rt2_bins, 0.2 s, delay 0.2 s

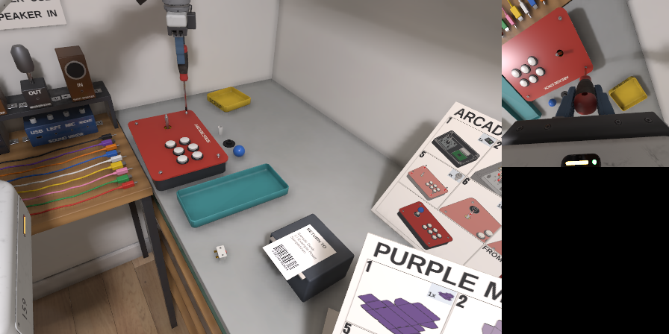R 577 495 230, 0 0 -100, 38 93 1, 31. Base. Camera 316 -346 554, 40 66 -63, 88 -48 6

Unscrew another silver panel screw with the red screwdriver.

0 128 128 125 129 127 82 205 128 128 128
